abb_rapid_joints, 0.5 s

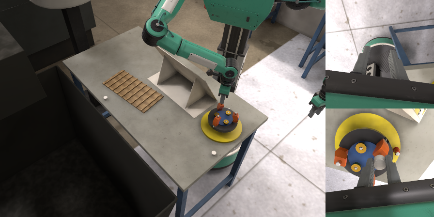R joints 76 4 -113 102 -110 70 8, 388 83 1021, 0 0 -100, -99 -12 0, 22. L joints -4 98 -52 121 61 -39 -90, 270 517 1006, 0 0 -100, 75 -66 0, 35. Torso joints 908. Base. Camera 1337 211 2023, -58 -29 -76, -44 90 -1
T_ROB_R: MoveAbsJ [75.8,4.0,-113.3,102.3,-110.3,69.9,8.2], vmax, fine, tool0;
T_ROB_R: g_MoveTo 21.6;
T_ROB_L: MoveAbsJ [-4.4,98.5,-51.6,121.1,61.4,-38.9,-89.9], vmax, fine, tool0;
T_ROB_L: g_MoveTo 35.5;
Set_torso [908.2];
Set_base [0.0,0.0,0.0];

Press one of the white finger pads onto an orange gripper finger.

T_ROB_R: MoveAbsJ [74.2,3.7,-114.6,100.8,-112.4,68.1,8.6], vmax, fine, tool0;
T_ROB_R: g_MoveTo 0.0;
T_ROB_L: MoveAbsJ [-4.4,98.4,-51.6,121.0,61.4,-39.0,-90.0], vmax, fine, tool0;
Set_base [0.0,-0.1,0.0];
